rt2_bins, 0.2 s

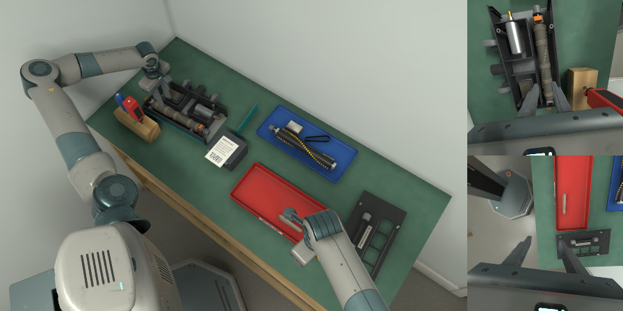R 504 -37 266, 0 0 -100, 94 33 0, 72. L 272 746 113, -1 1 -100, -81 -59 0, 34. Base. Camera 303 -175 1297, 10 43 -89, 93 -36 -7

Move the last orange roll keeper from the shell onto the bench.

0 128 128 128 128 128 128 111 152 93 129 128 128 128 188 128 128 128
